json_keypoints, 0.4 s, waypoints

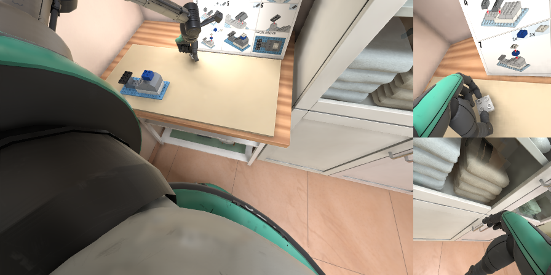R 527 -359 115, -1 0 -100, 99 -17 -1, 96, tips 15 -12 123, 21 106 124, 4 106 125, -13 107 122, -28 104 102. L 575 471 24, 0 0 -100, -50 -87 -1, 15, tips 17 -25 107, 18 -67 108, 6 -44 68, -10 -40 60, -21 -39 55. Base. Camera 112 39 465, 32 30 -90, 56 -82 -8
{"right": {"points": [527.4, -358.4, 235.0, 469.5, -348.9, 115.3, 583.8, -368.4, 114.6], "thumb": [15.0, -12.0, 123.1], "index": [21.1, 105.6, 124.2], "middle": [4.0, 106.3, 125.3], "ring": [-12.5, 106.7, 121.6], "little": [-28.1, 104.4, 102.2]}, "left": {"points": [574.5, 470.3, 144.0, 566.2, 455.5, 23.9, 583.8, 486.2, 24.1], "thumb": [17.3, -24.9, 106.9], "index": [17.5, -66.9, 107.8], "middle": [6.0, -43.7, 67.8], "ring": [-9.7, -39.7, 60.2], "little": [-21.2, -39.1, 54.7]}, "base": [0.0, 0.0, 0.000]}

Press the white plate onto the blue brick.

{"right": {"points": [527.5, -358.3, 234.7, 469.6, -348.9, 115.1, 583.9, -368.3, 114.4], "thumb": [14.9, -12.0, 123.1]}, "left": {"points": [574.9, 470.4, 151.2, 570.1, 462.0, 31.1, 580.4, 480.0, 31.2], "thumb": [17.1, -27.3, 105.5], "index": [18.3, -62.6, 106.3], "middle": [6.0, -44.8, 64.8], "ring": [-9.7, -41.1, 58.3], "little": [-20.5, -40.5, 52.7]}, "base": [0.0, -0.1, 0.000]}
